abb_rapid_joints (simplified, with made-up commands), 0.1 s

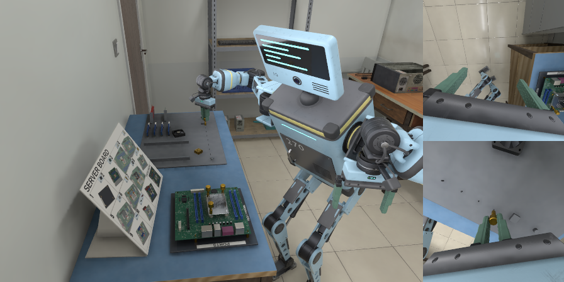R joints 118 126 -81 118 -85 94 -22, 207 -607 74, 0 0 -100, 26 -97 0, 17. L joints 152 75 -88 118 113 -114 93, 380 379 225, -1 0 -100, 71 -71 -1, 110. Torso joints 331. Base. Camera 1043 647 751, -50 -72 -48, -82 58 -1
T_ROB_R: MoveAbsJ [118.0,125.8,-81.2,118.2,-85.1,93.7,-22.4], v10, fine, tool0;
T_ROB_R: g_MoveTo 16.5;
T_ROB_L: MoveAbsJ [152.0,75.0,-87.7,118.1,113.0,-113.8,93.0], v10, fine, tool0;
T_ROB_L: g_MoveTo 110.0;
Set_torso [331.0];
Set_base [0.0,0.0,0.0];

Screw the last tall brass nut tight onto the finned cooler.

T_ROB_R: MoveAbsJ [117.6,123.8,-76.4,120.2,-82.7,97.2,-20.0], v200, fine, tool0;
T_ROB_R: g_MoveTo 0.0;
T_ROB_L: MoveAbsJ [152.0,75.0,-87.7,118.0,113.1,-113.8,92.9], v10, fine, tool0;
Set_base [0.0,0.1,0.0];
